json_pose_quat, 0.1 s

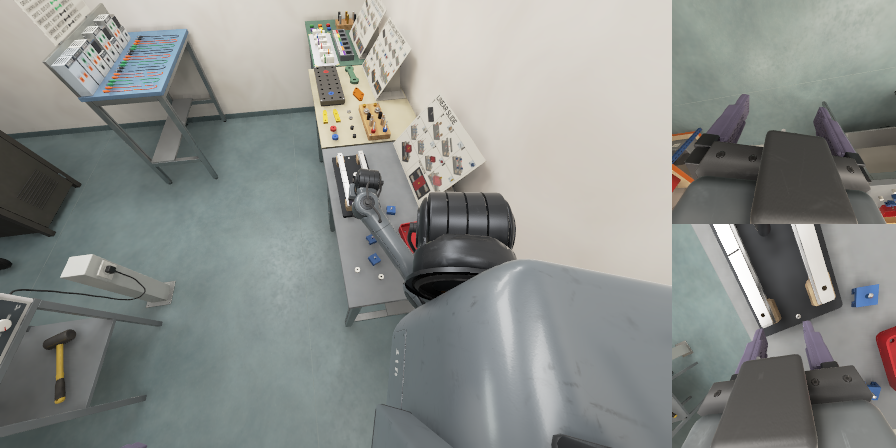R 200 -588 953, 10 -31 -95, -99 -14 -6, 53. L 579 275 968, 0 0 -100, 0 -100 0, 94. Base. Head -77 60. Camera 175 -65 1674, 11 -49 -87, -98 -22 0
{"right": {"position": [0.200, -0.588, 0.953], "rotation": [0.084, 0.744, -0.648, 0.140], "gripper": 0.053}, "left": {"position": [0.579, 0.275, 0.968], "rotation": [0.000, 1.000, 0.000, 0.000], "gripper": 0.094}, "base": [0.000, 0.000, 0.000], "head": [-1.350, 1.050]}

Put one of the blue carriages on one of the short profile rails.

{"right": {"position": [0.194, -0.574, 0.949], "rotation": [0.076, 0.700, -0.699, 0.125]}, "left": {"position": [0.579, 0.275, 0.969]}, "head": [-1.349, 1.051]}
